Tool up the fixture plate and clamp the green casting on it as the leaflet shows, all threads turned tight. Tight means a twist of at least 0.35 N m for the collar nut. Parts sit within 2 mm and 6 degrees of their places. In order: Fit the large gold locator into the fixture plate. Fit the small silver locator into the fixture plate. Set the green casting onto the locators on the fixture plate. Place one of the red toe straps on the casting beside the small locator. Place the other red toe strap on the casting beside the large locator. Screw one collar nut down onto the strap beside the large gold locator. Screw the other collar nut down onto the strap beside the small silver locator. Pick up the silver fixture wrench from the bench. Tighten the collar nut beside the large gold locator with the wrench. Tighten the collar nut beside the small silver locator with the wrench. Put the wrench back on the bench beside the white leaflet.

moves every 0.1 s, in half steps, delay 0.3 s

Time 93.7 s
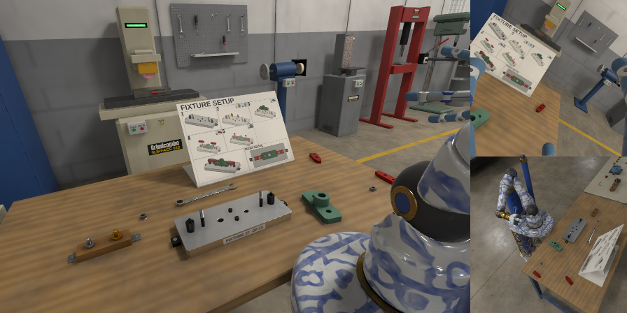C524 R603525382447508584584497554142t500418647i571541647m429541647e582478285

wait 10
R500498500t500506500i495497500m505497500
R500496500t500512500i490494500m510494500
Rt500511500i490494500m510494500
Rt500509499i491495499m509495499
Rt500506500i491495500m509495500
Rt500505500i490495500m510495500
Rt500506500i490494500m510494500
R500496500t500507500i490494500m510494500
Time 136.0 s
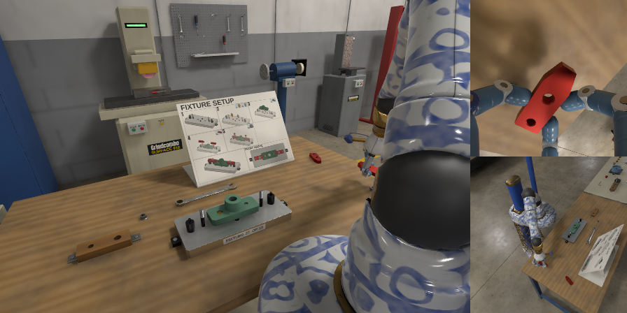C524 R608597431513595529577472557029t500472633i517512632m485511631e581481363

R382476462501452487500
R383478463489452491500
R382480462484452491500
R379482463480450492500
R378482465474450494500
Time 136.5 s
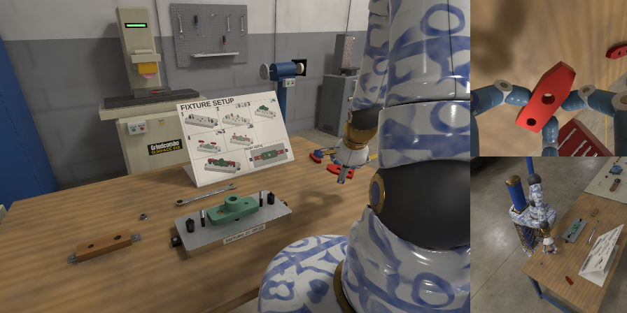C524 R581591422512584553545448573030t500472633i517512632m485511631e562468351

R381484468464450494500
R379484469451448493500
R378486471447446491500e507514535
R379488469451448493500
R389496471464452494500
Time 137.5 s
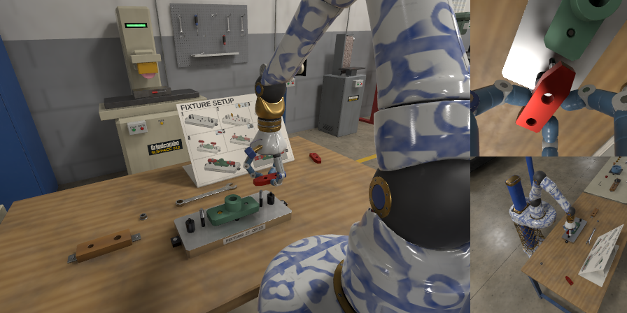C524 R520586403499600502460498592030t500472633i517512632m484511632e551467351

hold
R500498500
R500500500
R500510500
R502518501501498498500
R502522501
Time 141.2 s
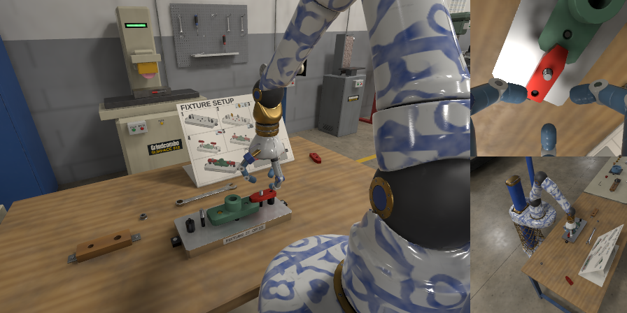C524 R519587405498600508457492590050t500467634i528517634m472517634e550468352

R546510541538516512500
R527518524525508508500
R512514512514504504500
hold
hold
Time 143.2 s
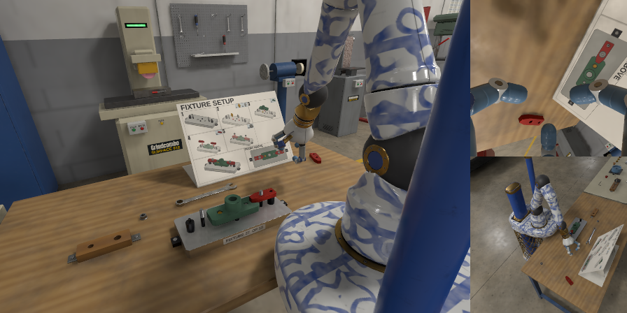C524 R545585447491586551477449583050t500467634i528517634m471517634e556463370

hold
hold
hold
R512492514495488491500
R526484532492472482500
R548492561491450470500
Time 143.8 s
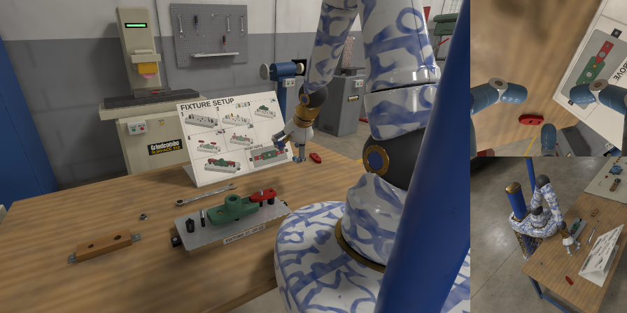C524 R545585447491586551477449583050t500467634i528517634m471517634e556463370

R560506581489432463500
R568520591488422460500
R572530593488418460500
R570536592479416467500
R567540590466418473500
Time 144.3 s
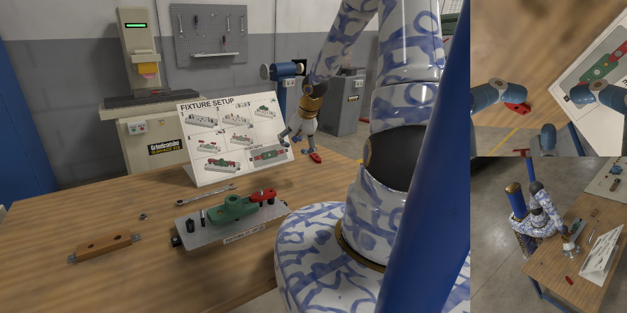C524 R552584456494590544448460575050t500467634i528517634m471517634e574468378

R564546585458424481500
R554552574460434488500
R535548547473454493500
R518540525486472496500
R506520511
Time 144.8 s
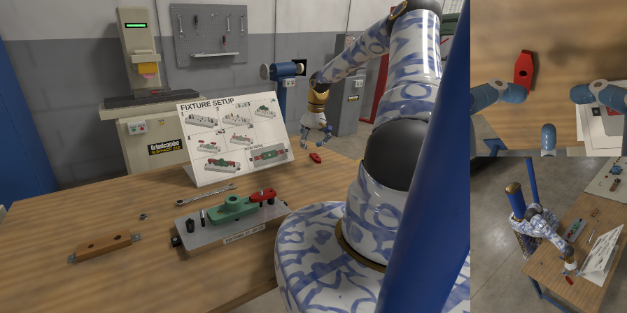C524 R572594481498599515401496515050t500467634i528517634m471517634e596497402

R502508505499496497500
R499500502
hold
hold
hold
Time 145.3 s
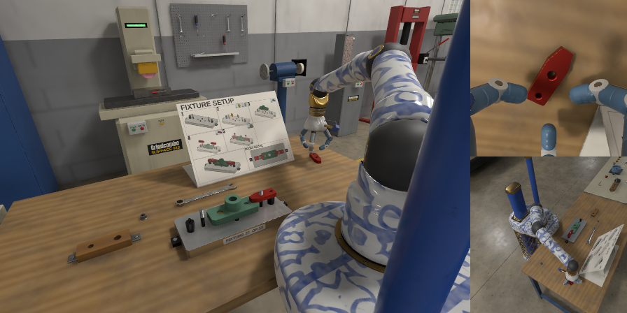C524 R578603488499600499400499492050t500467634i528517634m471517634e594514412

R500498500
hold
R499498502
hold
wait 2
R500520489502502501500
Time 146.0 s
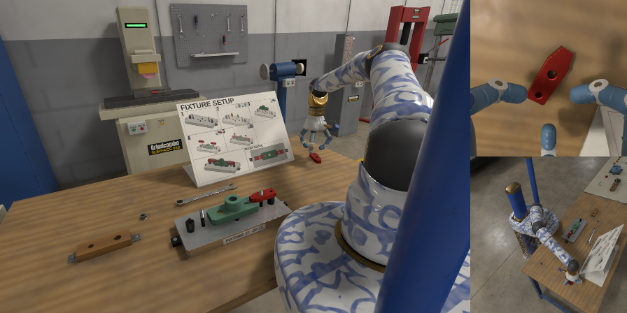C524 R577602488500600500400500491050t500467634i528517634m471517634e593514412

R501538481
R504540484502502501500
R502530494e511514500
R501516498
hold
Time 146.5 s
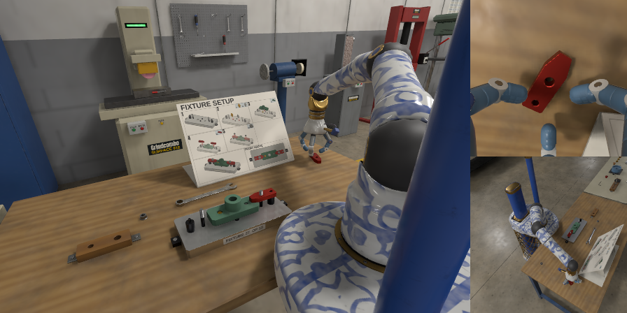C524 R577606486500600500400500492050t500467634i528517634m471517634e594514411

hold
hold
R500502500t500503499i498499499m502499499
R499504502t500508499i493496499m507496499
R499504502t500511499i490494499m510494499
R500504500i490494499m510494499
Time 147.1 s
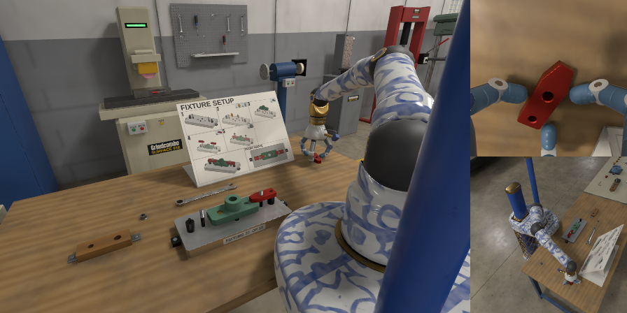C524 R578610485500600501400500493050t500467634i528517634m471517634e596516411

R498504499t500494500i498498499m511493499
Ri502500499m511492499
Rt500504498i498497498m500498498
Rt500510497i495496498m498499498
Rt500513496i492495496m499499497
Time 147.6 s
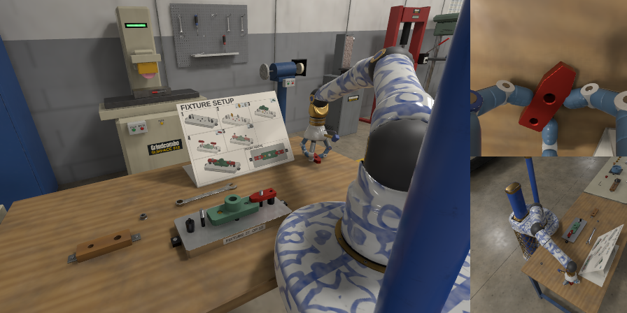C524 R578611485500600501400500493034t500474634i520513634m479514634e596516412

Ri493494496m502496497
Rt500508497m503495497
Ri496492497
R500498500
R500482500
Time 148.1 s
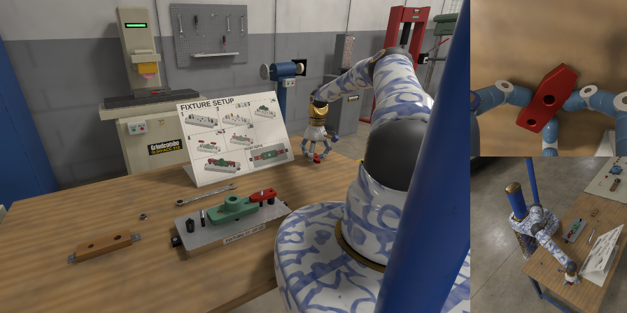C524 R577612485500600501400500493030t500473633i517513632m483512632e596517412

R500462500i497491496
R493432495500498500500
R483412489503492499500
R460400477512482498500i498491496m501495498
R437402463523472497500e503400441
R427420452539464495500
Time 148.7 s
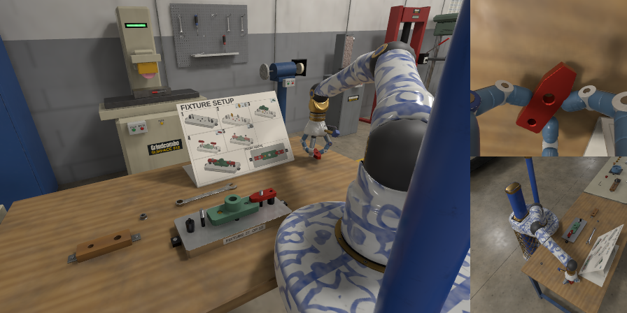C524 R577604485500600501400500492030t500473634i517513632m484512632e595512410

R421440446550462495500
R419458440554462494500
R416470435554460494500t500509496m499494499
R408476425542456493500e409416421
R400478417527454492500e415438432
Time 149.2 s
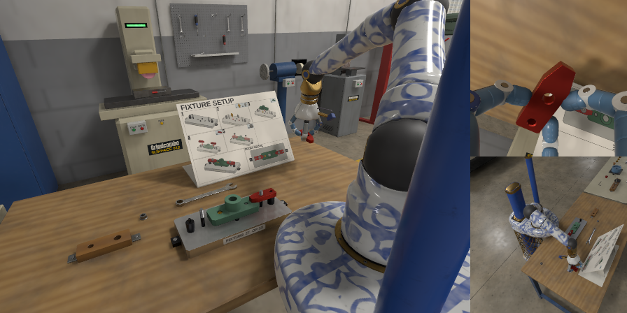C524 R561582477500596528406509468030t500472634i517512632m484512632e594485393

R401484416513454490500e438460446
R404492413503452488500
R409496412496454488500
R409498411493454486500
R410502409491452485500
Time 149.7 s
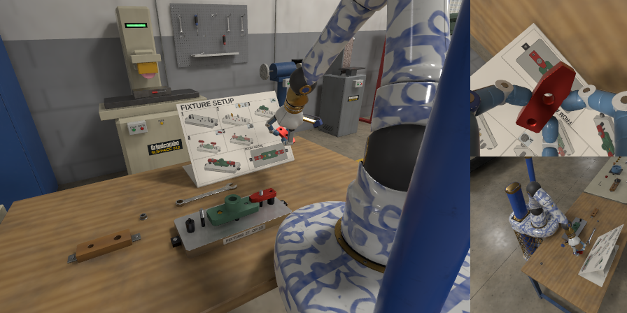C524 R536575458488582556425529440030t500472634i517512632m484512632e574465374

R413506406490452487500
R416508405492454488500e501502507
R417510403490454487500e504508521
R419510404485454485500e509520545
R420512400480454481500
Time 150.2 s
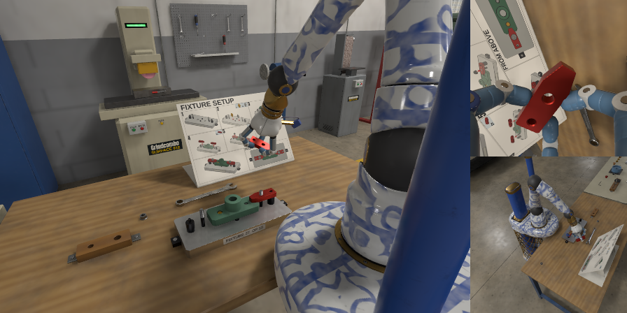C524 R513575433477587545460533414030t500472634i517512632m484512632e568462366

R421514398473454476500
R421516398469454470500
R424518397471456466500
R429520395474458468500
R437524400481462477500
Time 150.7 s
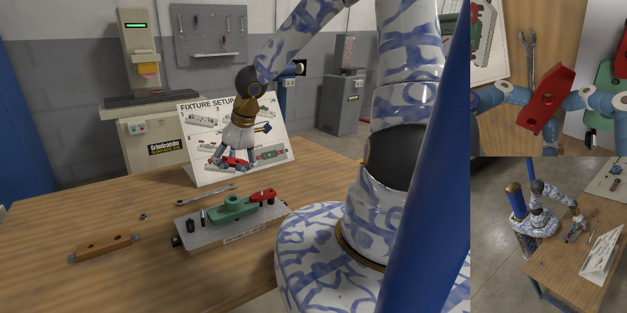C524 R492578406478595523503524403030t500472634i517512632m484511632e567467378

R448528416489468485500
R468530446496478494500
R485528474498490499500
R497516492
hold
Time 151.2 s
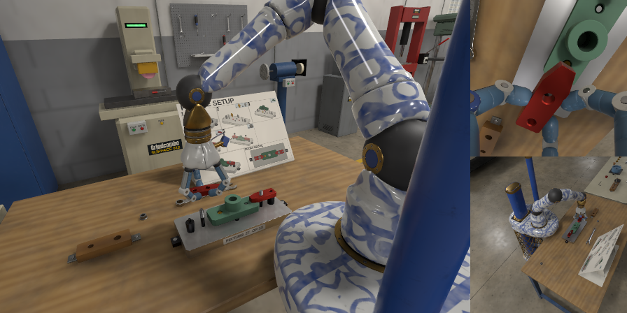C524 R475585380499600501540501408030t500472634i517512632m484511632e545481394

hold
hold
R499508493503496499500
R495518487e479514504
R496522490503496499500
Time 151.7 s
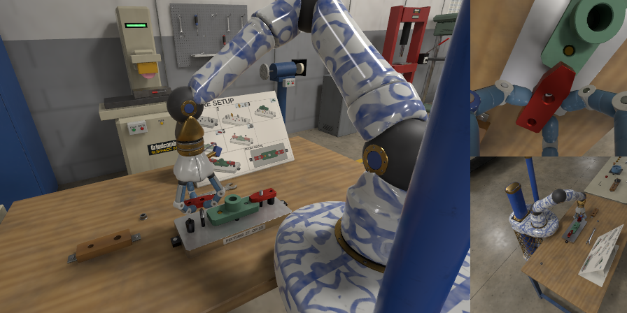C524 R473589376499600500544500410030t500472634i517512632m484511632e541483395

R499522497
R500522500500500500500
R500522500
R500520500
R500516500
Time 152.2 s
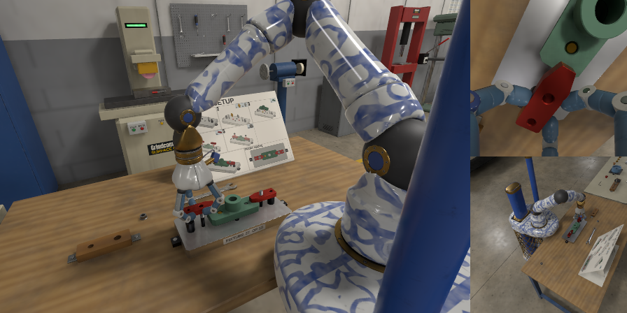C524 R473594375500600502546501411030t500472634i517512632m484511632e537486396

R500508500
hold
hold
R500500500t500507496i498495498m500497499
Rt500502499i500498500m500499500
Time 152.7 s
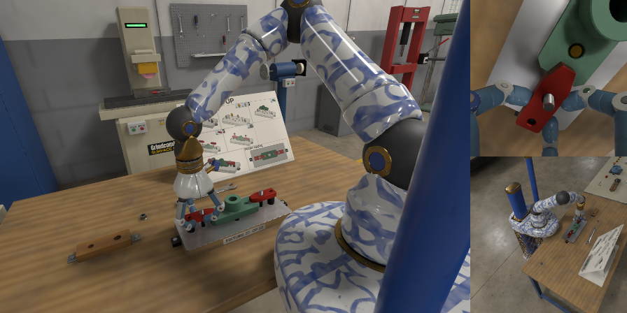C524 R473599375500600501546501411030t500472634i517512632m484511632e535488397

Rt500499500i501500500m499500500
Rt500499500i501501500m499501500
Rt500498500i502501500m498501500
Rt500498500i503501500m497501500
Rt500494500i507503500m492503500
Rt500494502i509504502m490504502
Rt500498501i508503502
Rt500501500m495502501
hold
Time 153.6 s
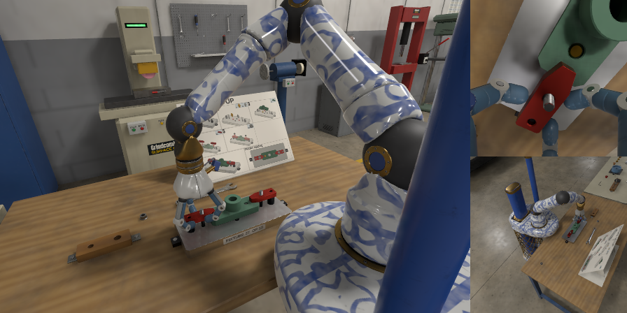C524 R473599375500600502546501411038t500468634i520514632m480513632e535488397

Ri501500500
Rm499500500
hold
R500496500
R502480501
R502466501
R500458500
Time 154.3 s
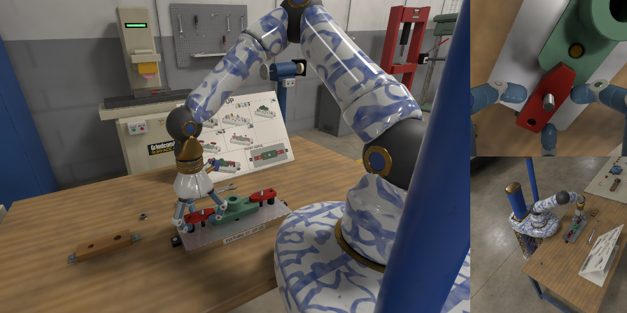C524 R473599375500600502546501411050t500467634i528517634m472517634e535488397

R490456504
R463466517502500505500
R432482533505500515500
R406502543508502523500
R392518551510502528500
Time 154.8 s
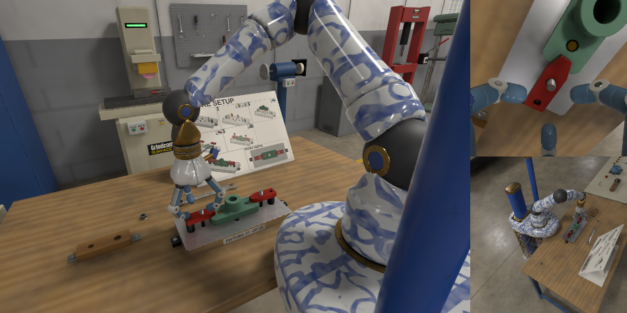C524 R472590375500600502546501411050t500467634i528517634m472517634e538484395

R384528556504502512500e435566521
R384534556494502493500e409600521
R390544552491502481500e394616504
R406550543491502479500
R438548529495500487500
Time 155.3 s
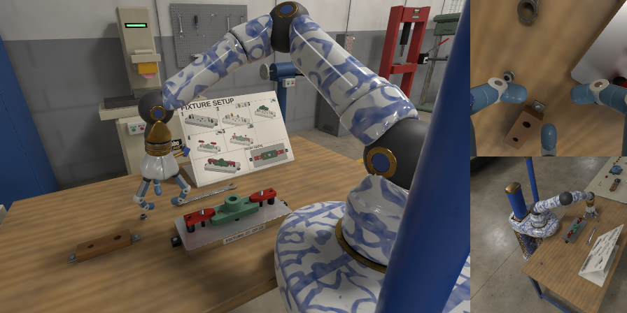C524 R445592388487599505544510411050t500467634i528517634m472517634e528493397

R467540517500500496500
R486522507
hold
hold
hold
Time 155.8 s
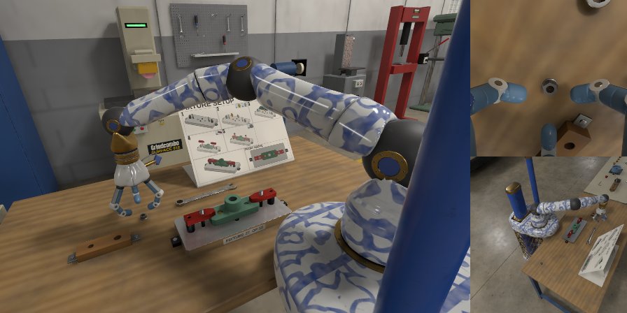C524 R428603396501600499544499410050t500467634i528517634m472517634e507517395

R500500500500502500500t500503499i498498499m502498499
R500502500500506500500t500505499i496497499m504497499
R502502501500506500500t500505499
R503502499500506500500i497498499m505498499
R503502499500506500500i495497500m505498500
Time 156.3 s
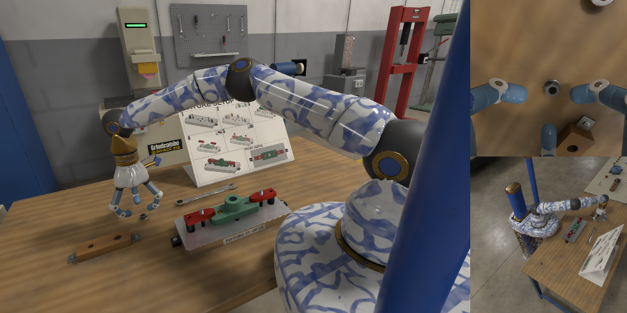C524 R427604396500600500543500410048t500468634i528516633m472516633e506518395

R500502500500506500500i496498500
R500502500500506500500t500502500i499500500m500499500
R500502500500508500500t500505498i498499498m502498498
R503502499500508500500t500502500i499499500m501499500
R503502499500506500500t500500499i498499499m502499499
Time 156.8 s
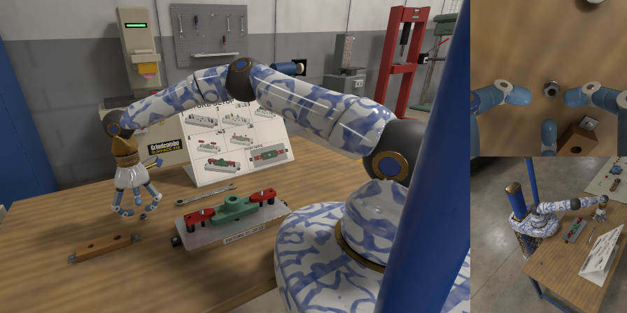C524 R428605396500600500538500407036t500472633i522513633m479513633e506518395

R502502501500506500500t500501499i496497498m504498498
R500502500500506500500t500501500i499500500m501500500
R500502500500506500500t500503499i497498499m503499499
R500502500500506500500t500500501i502501502m498501502
R502502501500506500500t500500501i502501501
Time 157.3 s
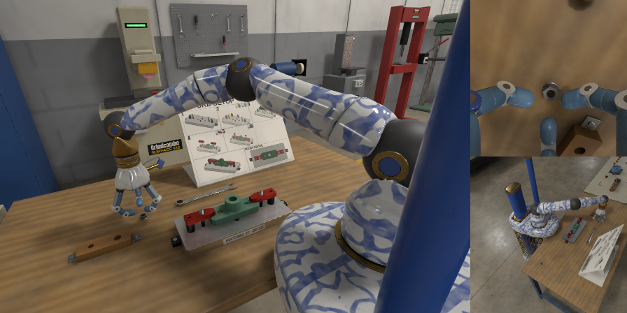C524 R428605396500600500532500405030t500475631i519511631m481511631e506518395

R502502501500506500500
R502502501500506500500
R501502498500506500500
R501502498500508500500
R500500500500508500500
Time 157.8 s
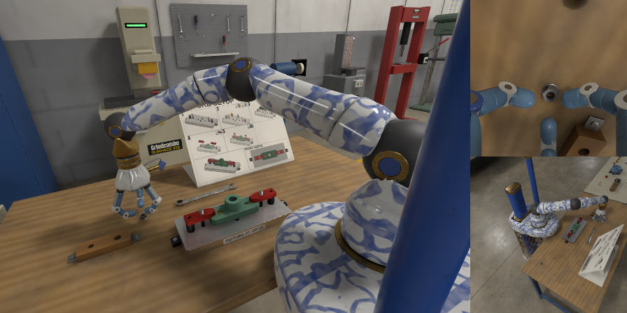C524 R428606396500600500527500404031t500476632i520512632m480511633e506518395

R502500501500506500500
R502502501500506500500
R502502501500506500500
R500502500500506500500
R500502500500506500500
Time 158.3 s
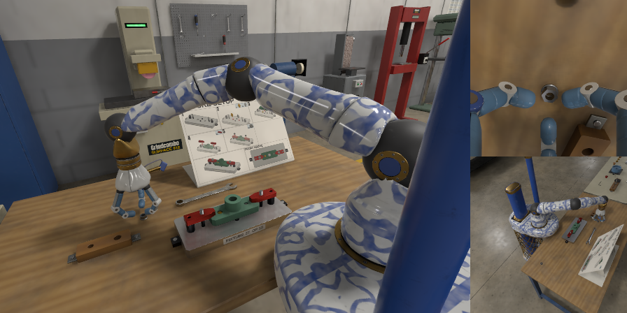C524 R428607396500600500521500402031t500476633i521512632m480511633e506517394

R502502501500506500500
R502502501500506500500
R502502501500506500500
R501502498500508500500
R501502498500508500500
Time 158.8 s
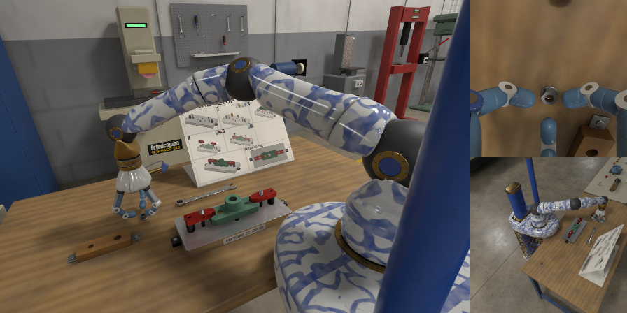C524 R429607396500600500515500401031t500476633i521512632m480511633e506517394

R500502500500506500500
R502502501500506500500
R502502501500506500500
R502502501500506500500
R501502498498506499500
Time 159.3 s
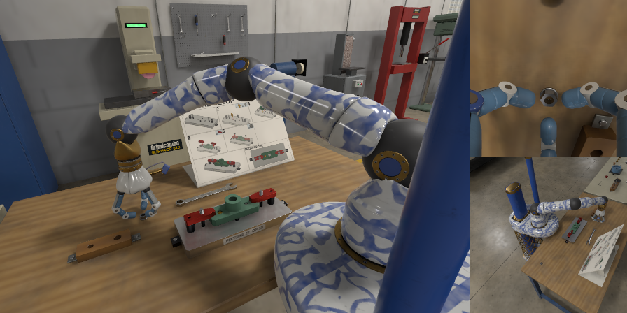C524 R429608396500600500509500400031t500476633i521512632m480511633e506517394

R501504498500506500500
R500512500
R502518501
R500514500
hold
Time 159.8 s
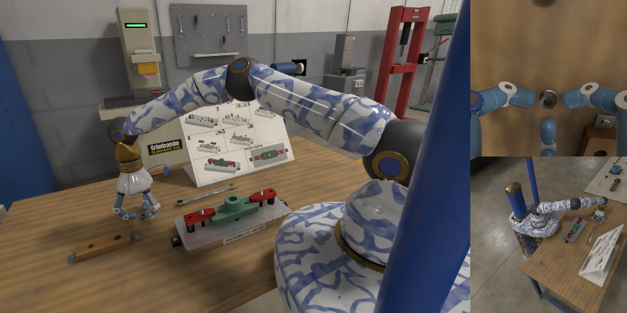C524 R429609396500600500503500400032t500476633i521512632m480511633e506518394

R500500500
hold
Rt500503500i498499500m502499500
Rt500509500i493496500m507496500
R500502500t500512500i490494500m510494500
Rt500500499i499499499m501499499
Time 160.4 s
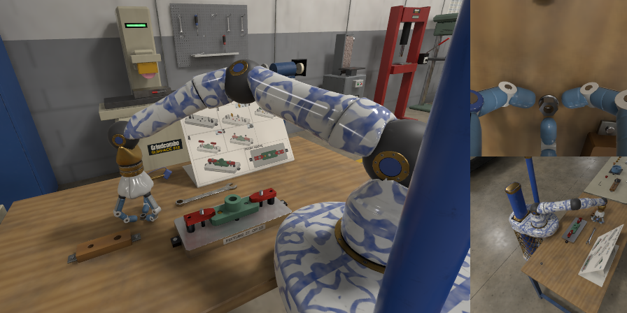C524 R429611396500600500503500400031t500476633i521512632m480511633e505519394

R500502500t500501498i496498497m504498497
R503502499t500504497i493496495m507496495
Rt500508497i491495495m509495495
hold
R500502500
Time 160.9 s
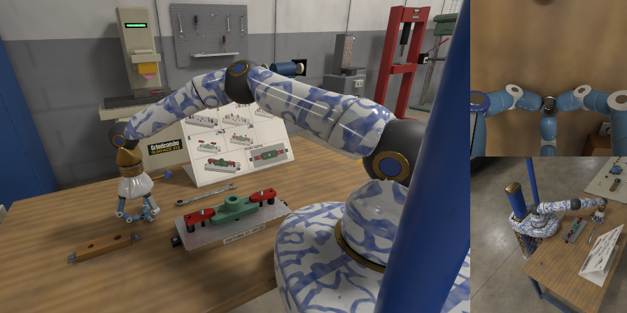C524 R429612396500600500503500400017t500483631i514508631m486508631e505519394

Rt500506496
hold
hold
hold
R500498500
R500478500
